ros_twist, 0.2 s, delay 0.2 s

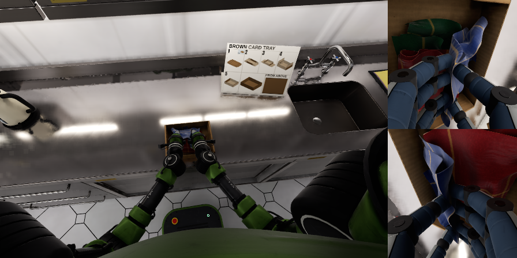R 495 -58 87, 55 17 -82, -83 8 -55, 0, tips 0 -8 146, 12 4 148, -12 5 148. L 498 6 90, 54 -12 -83, 84 -1 55, 0, tips 0 9 147, 12 -8 149, -12 -7 148. Base. Camera 97 -10 917, 48 -7 -88, -15 -99 0

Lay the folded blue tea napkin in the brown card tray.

right_twist: {linear: {x: -0.035, y: 0.009, z: -0.005}, angular: {x: -0.07, y: -0.05, z: 0.00}}
right_gripper: {position: 0.000}
right_thumb: {thumb_x: 0.000, thumb_y: 0.000, thumb_z: 0.000}
right_index: {index_x: 0.000, index_y: 0.000, index_z: 0.000}
right_middle: {middle_x: 0.000, middle_y: 0.000, middle_z: 0.000}
left_twist: {linear: {x: -0.035, y: 0.007, z: -0.011}, angular: {x: -0.06, y: -0.04, z: 0.00}}
left_gripper: {position: 0.000}
left_thumb: {thumb_x: 0.000, thumb_y: 0.000, thumb_z: 0.000}
left_index: {index_x: 0.000, index_y: 0.000, index_z: 0.000}
left_middle: {middle_x: 0.000, middle_y: 0.000, middle_z: 0.000}
cmd_vel: {linear: {x: 0.000, y: 0.000}, angular: {z: 0.00}}
